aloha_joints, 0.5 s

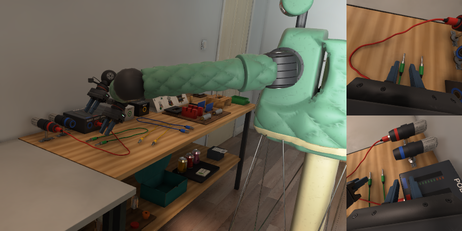R joints 73 4 -77 53 -84 56 -44, 987 232 117, 9 64 -76, 99 -14 0, 27. L joints 80 41 -101 96 55 -100 -42, 821 311 60, 11 58 -81, 98 -18 1, 27. Torso joints 696. Camera -132 1513 607, 43 -86 -28, -88 -46 9
[1.397, 0.712, -1.759, 1.671, 0.967, -1.750, -0.728, 0.25, 1.273, 0.071, -1.352, 0.919, -1.465, 0.978, -0.760, 0.25, 0.696]

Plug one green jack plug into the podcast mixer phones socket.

[1.357, 0.693, -1.783, 1.630, 0.940, -1.702, -0.713, 0.25, 1.271, 0.071, -1.353, 0.918, -1.465, 0.976, -0.762, 0.25, 0.699]
